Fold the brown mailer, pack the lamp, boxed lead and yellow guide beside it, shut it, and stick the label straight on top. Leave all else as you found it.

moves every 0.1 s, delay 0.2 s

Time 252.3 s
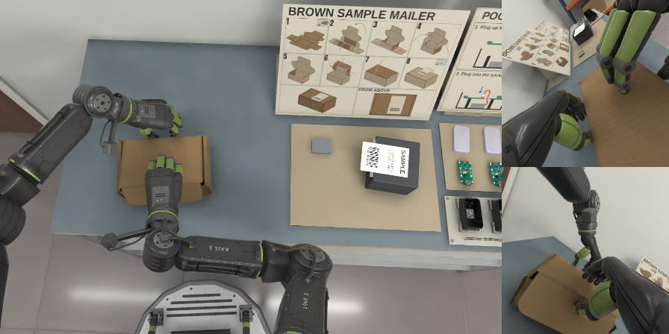C572 R450724316489589544496456590046t516517624i521578626m504578625r487578622l473580609e531710262 L449735349500600500401500485026t516475624i521433625m504433625r488432621l473430609e386676285

R501477463496500500500t500508499i500496499m500499500e492500502 Lt501499500i500499500
R499484456496499499500t500511498i500495498m500498499e487506497 Lt499500500
R496495451495499499500t500501500i500497500m500499500e483511491 Lt499500500i499499500
R495509454494500499500t499496501i500501501m500499500e486513486 Lt499500500
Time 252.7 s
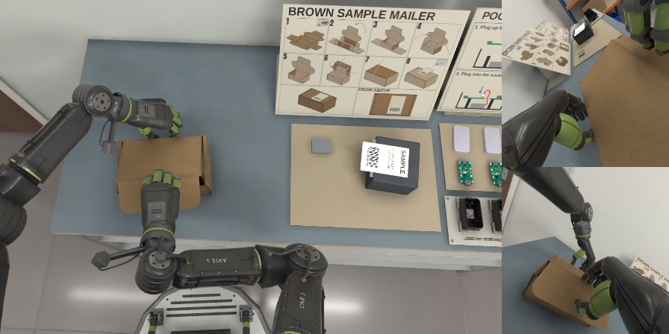C572 R450715303489591540496460591036t516523624i521573625m504575625r487574622l473576609e528711263 L449735349500600500401500485026t518474624i522433625m504433625r488432621l473430609e387676285

R495520461494500500500i500502501e492513483 Lt498500500
R497530473494500500500m500499500e502511482
R499533486495500499500t500499500
R501521494
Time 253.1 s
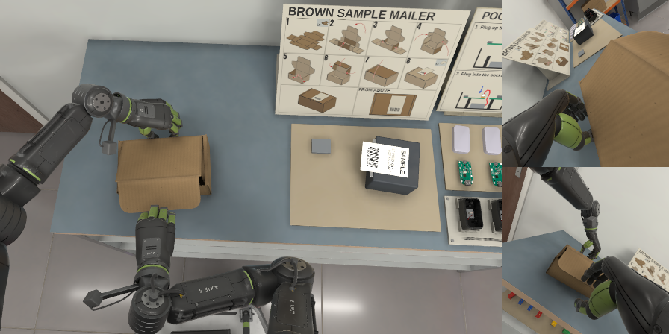C572 R448721285489594532496467594037t515521624i521573626m504574625r487573622l473575609e523716257 L448735349500600500401500485026t516474624i521433625m504433625r488432621l473430609e387676285

hold
hold
hold
R500499499
R500500500
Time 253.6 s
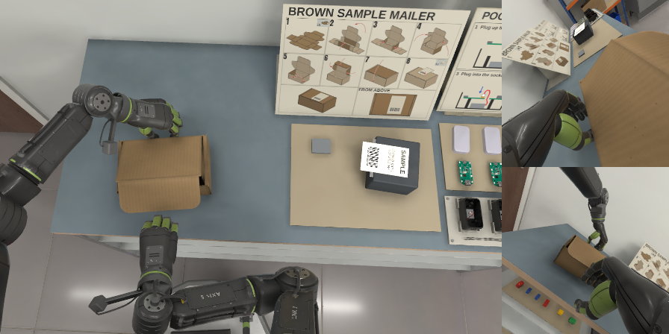C572 R448729282490595529495471595037t515521624i521573626m504573625r487573622l473575609e525718252 L449735349500600500401500485026t515474624i521433625m504433625r488432621l473430609e387676285

R500507506500499501500 L500498498500499500500
R501512512 L499498497500498500500
R501507513
R500499511
R499497510 L501499499
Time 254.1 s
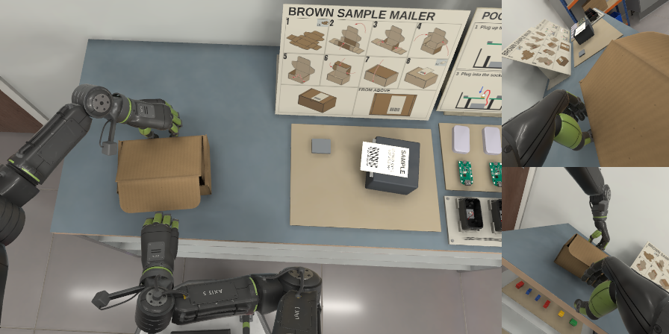C572 R448732285489595529495471595037t515521624i521573626m504573625r487573622l473575609e527718252 L448735349500600500401500484026t515474624i521433625m504433625r488432621l473430609e386676285

R499499510501500500500
R500499511502500500500
R500499512m501502501e503495508
R500498512501500500500
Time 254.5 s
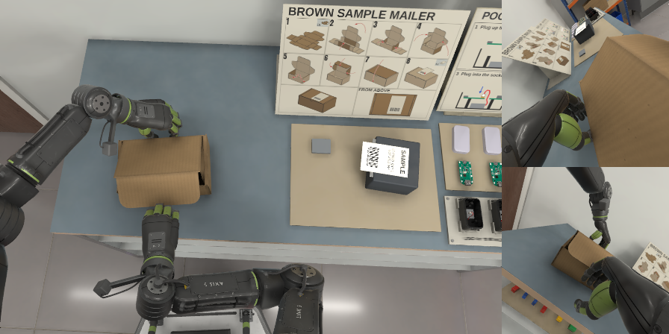C572 R448732290489595529495470595036t515521624i521573626m504572625r487573622l473575609e528717254 L448735349500600500401500484026t515474624i521433625m504433625r488432621l473430609e386676285

R499497513501499500500m500503501
R499497513502499500500
R499497513m500504500 Li501500500
R500497512
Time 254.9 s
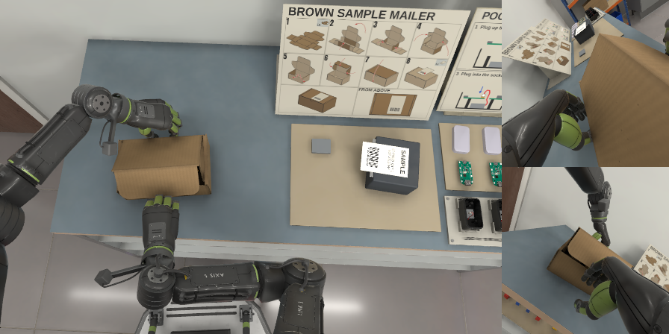C572 R447732296489594531494468595036t515521624i521573626m504571625r487573622l473575609e528715256 L448735349500600500401500484026t514474624i521433625m504433625r488432621l473430609e386676285

R500497510501500501500 Lt502501500
R500498508
R500499507m500504501
R500499504
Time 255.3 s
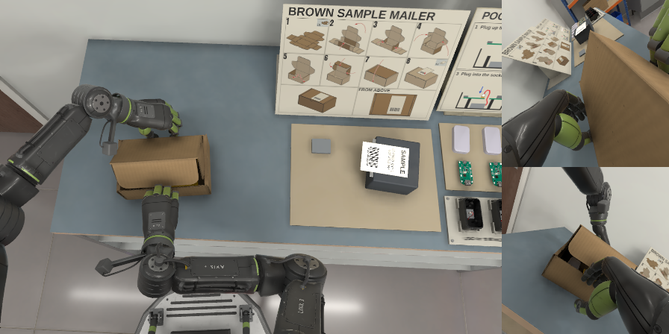C572 R447731301489594533494466594037t515521624i521573626m504572625r487573622l473575609e529714258 L448735349500600500401500484026t514474624i521433625m504433625r488432621l473430609e386676285

R500498499 Lt502500501
R501494489
R501488479m499503500e497501499
R501481473e494501500 Li500499500
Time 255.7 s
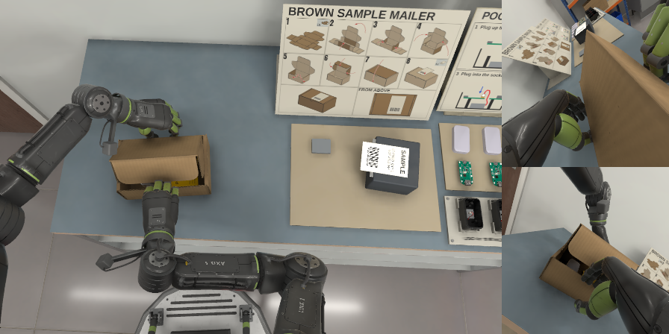C572 R447731303489594533495466594037t515521624i521573626m504574626r487573622l473575609e529714259 L448735349500600500401500484026t515474624i521433625m504433625r488432621l473430609e386676285

R502475471m499500500e489502501
R502468471500500499500e484501504
R501464476m500498500e479498508 Lt501499499
R502466497m501498500e484493513 Li500501500
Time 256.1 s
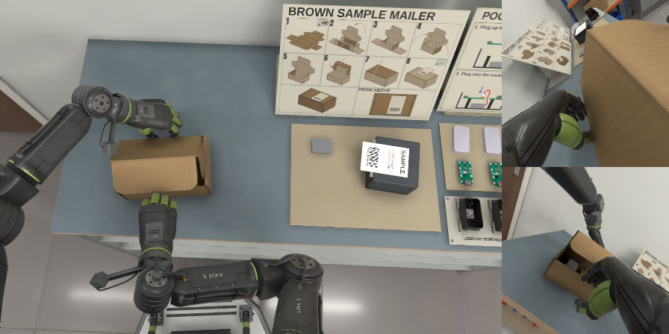C572 R448723293488594533495466594039t515521624i521573626m503576626r487573622l473575609e526715258 L449735349500600500401500484027t515474625i521432625m504433625r488432621l473430609e386676285

R503470519e493488517
R504472529e497485518
R504473530e498485518
R503477532e500486516
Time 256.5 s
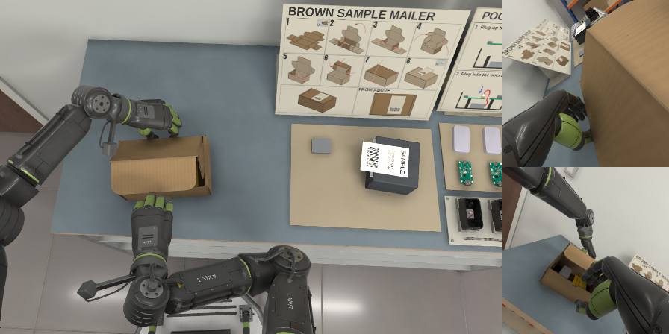C572 R449709292489594534494466594037t515521624i521573626m504574626r487573622l473575609e520712263 L448735349500600500401500484025t516473624i521433625m504433625r488432621l473430609e386676285

R501483535e502487513 Lt499500500
R500490538e504489510
R499496536e504491508 Lt499501500
R499499522
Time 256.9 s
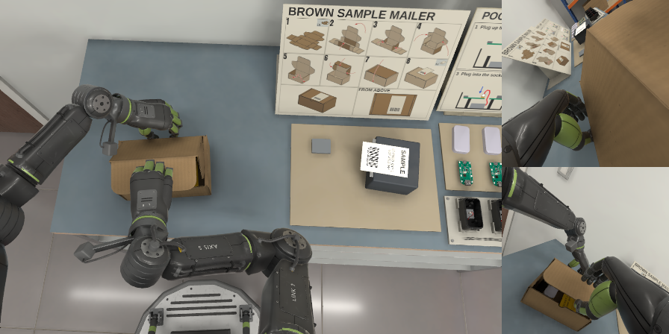C572 R450699307489594533494466594037t515521624i521573626m504574626r487573622l473575609e520706270 L448735349500600500401500484025t516473624i521433625m504433625r488432621l473430609e386676285

R500499506
hold
hold
R501500499500500501500
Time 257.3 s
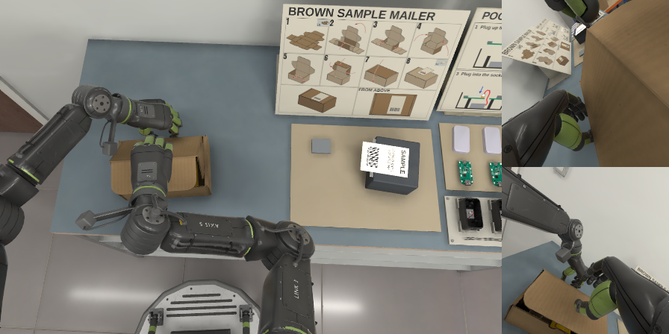C572 R449699317489594533494466594037t515521624i521573626m504574626r487573622l473575609e521703273 L448735349500600500401500484026t515474624i521433625m504433625r488432621l473430609e386676285

hold
R500501497502501500500t500488500i500511500m500511500r500511500l500511500
R500505495506501500500t500486500i500514500m500513500r500513500l500513500
R500505495507500501500r500511500
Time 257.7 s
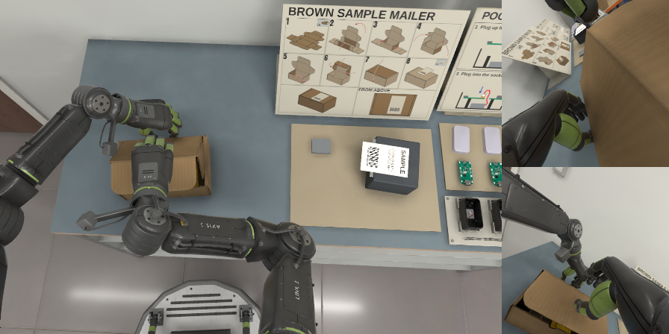C572 R449699317489594533494466594037t515521624i521573626m504574626r487573622l473575609e521703272 L448735349500600500401500484026t515474624i521433625m504433625r488432621l473430609e386676285

R500502497
R500500498l500501500
hold
hold
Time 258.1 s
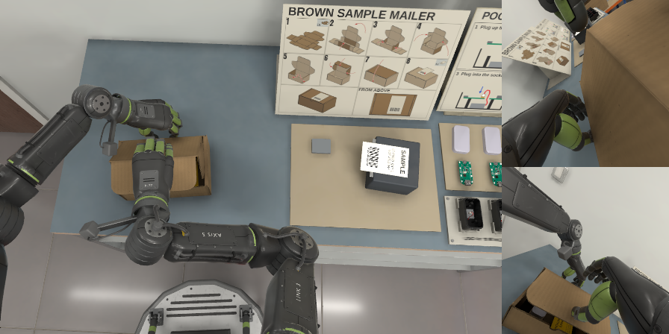C572 R449701316488591540495459591064t515508624i521586626m504586626r487586622l473588609e523705270 L448735349500600500401500484026t515474624i521433625m504433625r488432621l473430609e386676285

hold
R500501499
R501506499
R501510500
R501512501
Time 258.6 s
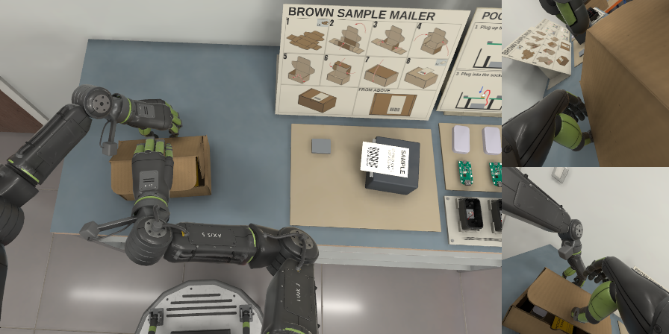C572 R449701316488591540495459591065t515507624i521587626m504586626r487587622l473589609e523705270 L448735349500600500401500484026t515474624i521433625m504433625r488432621l473430609e386676285

R500513501
R500514502
R500514504
R500513506e505500499
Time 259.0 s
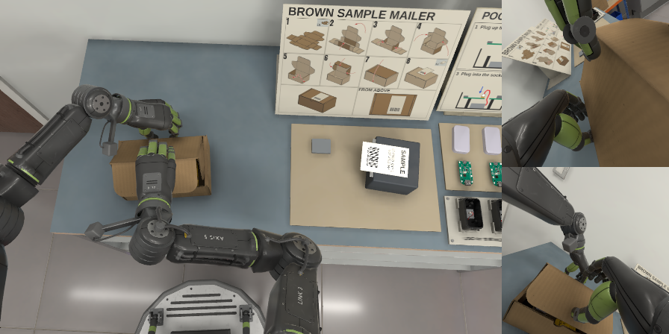C572 R449707317488591540495460591065t515506624i521587626m504586626r487587622l473589609e524707268 L448735349500600500401500484026t515474624i521433625m504433625r488432621l473430609e386676285

R500512507t500502500
R500511509
R500510509
R500508509
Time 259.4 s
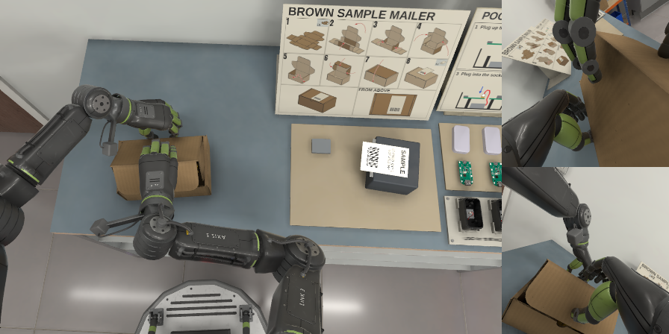C572 R449713320488591540495460591066t515506624i521587626m504587626r487587622l473589609e526708267 L448735349500600500401500484026t515474624i521433625m504433625r488432621l473430609e386676285

R500505506t500503501
R501502503t500504501
Rt500505500
Lt501499500
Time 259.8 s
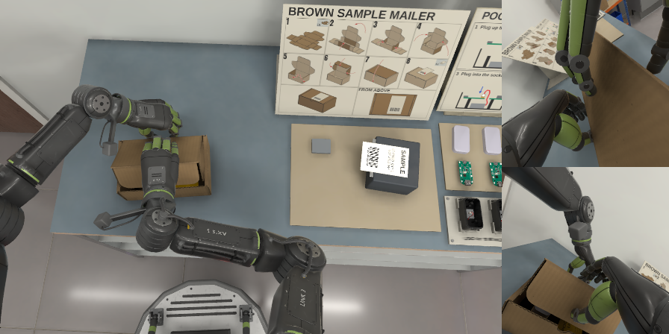C572 R449716323488591539495460591067t515505625i521587626m504587626r487587622l473589609e527709266 L448735349500600500401500484026t515474624i521433625m504433625r488432621l473430609e386676285

hold
R500501502498500499500t500505500 Lt501499501i499499500
R500505507493500499500
R500507508490500500500 L500499499
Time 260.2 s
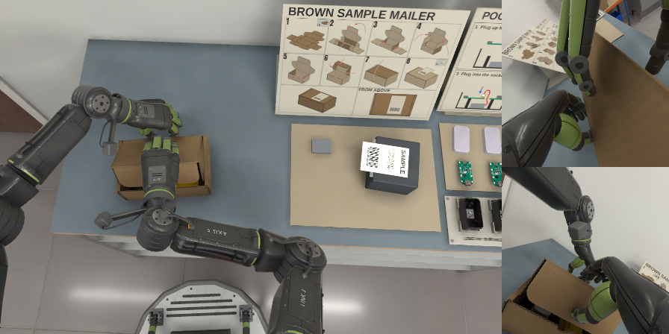C572 R449716323488591539495460592066t515506624i521587626m504587626r487587622l473589609e527709266 L448735349500600500401500484026t515474624i521433625m504433625r488432621l473430609e386676285

R500508505491500500500
R500508501494500499500 Li501501500
R500508499497500499500t500505500
R501508498500500500500 Lt501500499
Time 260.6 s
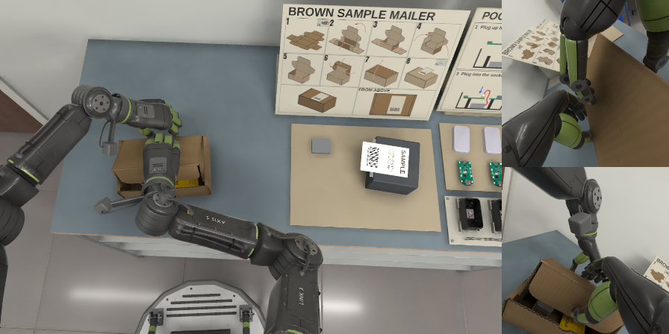C572 R449720326489596526495473596065t515506624i521587626m504587626r487587622l473589609e525708268 L448735349500600500401500484026t515473625i520432625m504433625r488432621l473430609e386676285

R501508496503500501500t499505500
R501507496505500500500
R500506496506500500500
R500503492
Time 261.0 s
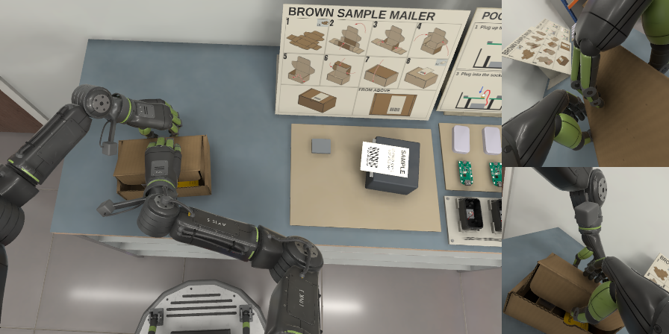C572 R449724324489596527495473596064t515507624i521587626m504587626r487587622l473589609e525709266 L448735349500600500401500484025t515473624i521433625m504433625r488432621l473430609e386676285

R499499487499500500500e501501498 Lt501501500
R498498487m500498499e499499501
R498498492i500499500m500499499r501500500l500497500
R499500496499500500500t501507500i500497500m500498500
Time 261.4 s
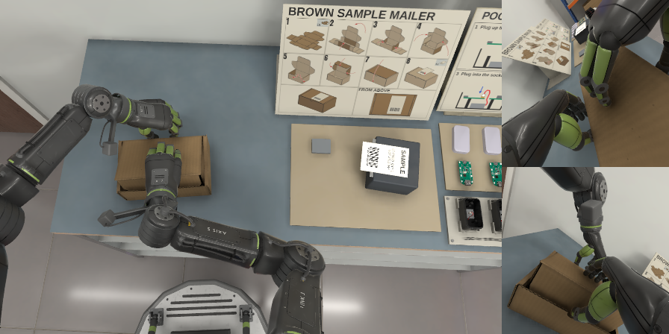C572 R449725321489595529495470595067t514507624i521589626m504590626r487588622l473589609e526710264 L448735349500600500401500484026t515474624i521433625m504433625r488432621l473430609e386676285

Rt501506500 Lt499500500
Rt501506500i500495500m500497500r500499500l500499500
R500497495501500500500t500503500i500497500m500497500
R501492488502500500500t500501500
R501494485i500499500m500499500
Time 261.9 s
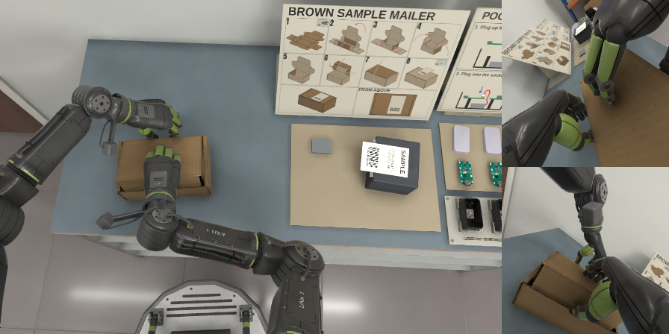C572 R448725320489595529495470595062t515512624i521588625m504591625r488588622l473586609e526710264 L448735349500600500401500484026t515474624i521433625m504433625r488432621l473430609e386676285

R501502488498500500500t500493500m500498500l500501500
R501507492493500500500
R500507495488500499500m500496500
R500507497487500499500
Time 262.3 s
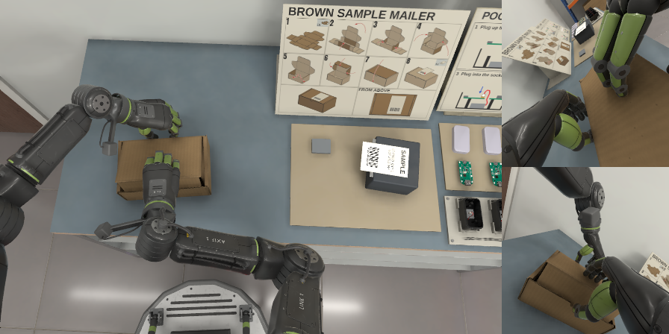C572 R448724315489595530495470595061t515512624i521587625m504590625r488587622l473586609e526712262 L448735349500600500401500484026t515474624i521433625m504433625r488432621l473430609e386676285

R500506498488500500500m500495500l500501500
R501507498490500500500
R501510498492500499500m500495500
R500509499l500501500
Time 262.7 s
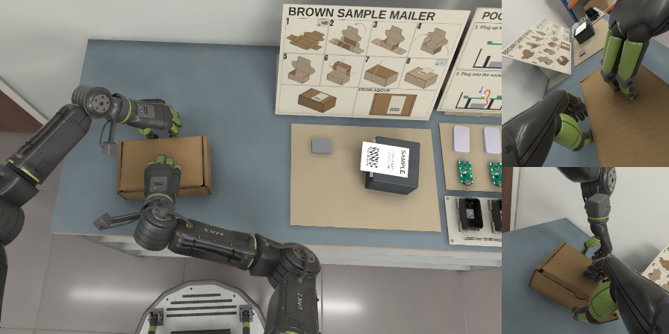C572 R448727313490599512495487599065t515507624i521587625m504589625r488587622l473587609e524711263 L448735349500600500401500484026t515474624i521433625m504433625r488432621l473430609e386676285

R500506499498500500500
Rl500501500
hold
hold
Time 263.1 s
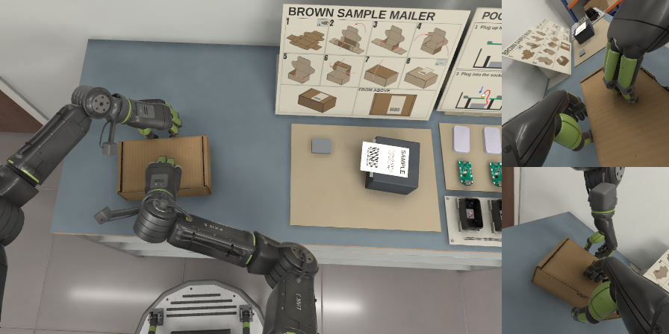C572 R448729313490599507495493600064t515507624i521587625m504586624r488587622l473588609e523711264 L448735349500600500401500484026t515474624i521433625m504433625r488432621l473430609e386676285

R502488496t500512500i500488500m500488501r500489500l500488500e499494507 L500482500t500502500i500497500m500497500r500498500l500498500e497489503
R504471494498499500500 L499465501e493480505
R511464497499492500500t500511500i500488500m500488500r500488500l500490499 L497459499501500500500r500498500
R519471497500483499500t500508500m500495500r500494500 L495463494502500500500
